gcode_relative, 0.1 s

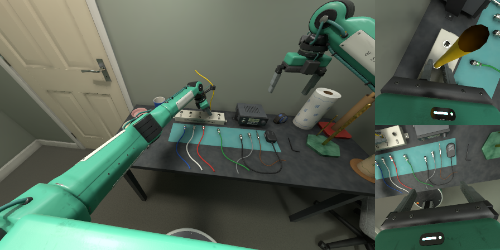R 622 -308 349, 0 0 -100, 0 -100 0, 110. L 823 -50 61, 14 -48 -86, -96 -28 -1, 25. Camera 138 8 597, 71 9 -70, 12 -99 0

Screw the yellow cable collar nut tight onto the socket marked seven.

T1 G91 G1 X0.0 Y0.1 Z0.0
T2 G91 G1 X-0.8 Y-0.3 Z0.0 A0.1 B-0.1 C8.1 S32.1
